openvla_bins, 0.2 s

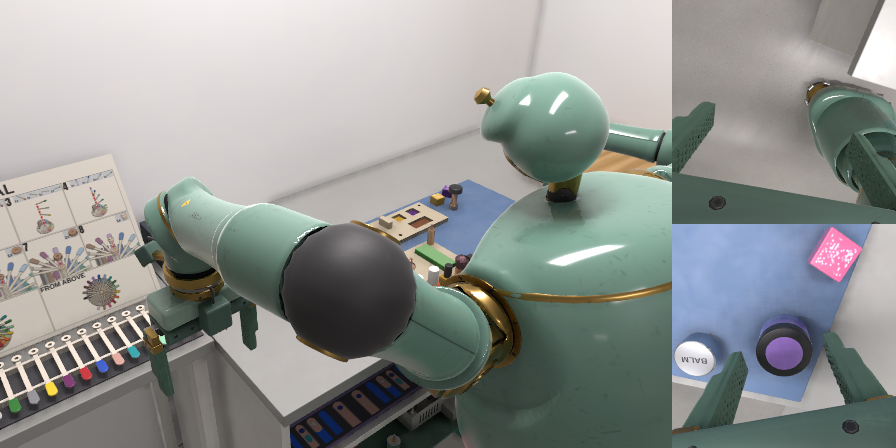R 519 -38 1409, 1 86 51, 40 -47 79, 64. L -161 173 735, 0 86 51, 75 -34 56, 110. Base. Camera 745, 0 -86 -52

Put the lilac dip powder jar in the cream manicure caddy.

129 136 133 128 128 128 149 128 128 128 128 128 128 255 128 128 128
